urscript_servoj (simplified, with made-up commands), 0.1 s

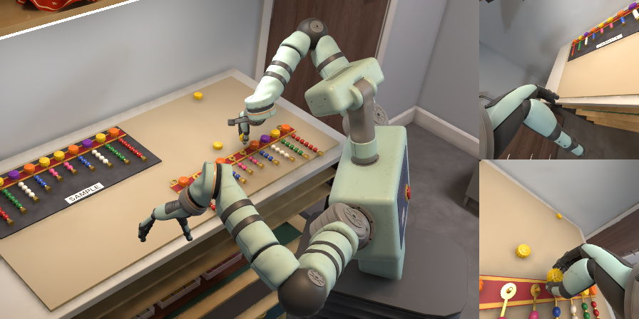R joints 138 65 -111 129 -129 117 -72, 457 -212 64, 1 -1 -100, 44 -90 1, 22, tips 13 21 104, 18 55 105, 3 56 105. L joints 137 111 -95 123 115 -98 87, 476 374 181, 0 0 -100, -96 -29 0, 81, tips 13 10 103, 18 -89 104, 3 -90 105. Torso joints 132. Base. Camera 111 1371 1227, 17 -77 -61, -96 -28 9
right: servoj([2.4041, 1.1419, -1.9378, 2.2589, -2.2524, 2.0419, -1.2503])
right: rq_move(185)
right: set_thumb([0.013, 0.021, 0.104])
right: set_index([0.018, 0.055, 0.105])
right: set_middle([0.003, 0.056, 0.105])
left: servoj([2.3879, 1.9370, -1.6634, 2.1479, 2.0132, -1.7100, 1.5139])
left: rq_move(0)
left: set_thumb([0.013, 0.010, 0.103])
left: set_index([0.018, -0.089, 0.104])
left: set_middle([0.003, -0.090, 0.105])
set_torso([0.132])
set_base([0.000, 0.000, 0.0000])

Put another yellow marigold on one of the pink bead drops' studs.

right: servoj([2.3754, 1.0930, -1.9054, 2.2600, -2.2338, 2.0425, -1.1917])
right: rq_move(231)
right: set_thumb([0.014, 0.033, 0.102])
right: set_index([0.018, 0.049, 0.104])
right: set_middle([0.003, 0.053, 0.104])
set_base([0.000, 0.000, 0.0005])
